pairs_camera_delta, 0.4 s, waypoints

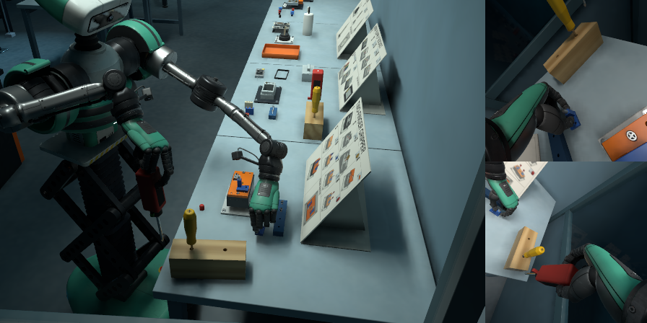R -205 39 1005, -14 95 29, 90 24 -35, 37, tips 13 18 124, 22 70 125, 7 71 126, -10 43 56, -21 37 54. L 43 182 1269, 0 84 54, 27 -52 81, 5, tips 15 -32 125, 15 -61 126, 7 -43 74, -10 -40 66, -22 -39 60. Base. Camera 883, 0 -83 -55

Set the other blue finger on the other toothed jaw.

R: position x=+0 y=-1 z=+0 grip=-15 thumb thumb_x=+1 thumb_y=+17 thumb_z=-3 index index_x=+0 index_y=-7 index_z=-1 middle middle_x=-1 middle_y=-10 middle_z=-3 ring ring_x=+0 ring_y=+0 ring_z=+0 little little_x=+1 little_y=+0 little_z=+0 | L: position x=+0 y=+0 z=+0 grip=-5 thumb thumb_x=+0 thumb_y=-5 thumb_z=-1 index index_x=+0 index_y=+6 index_z=-1 middle middle_x=+0 middle_y=-1 middle_z=-1 little little_x=+0 little_y=+0 little_z=+0 | base forward=+0 left=+0 turn_left=+0.0
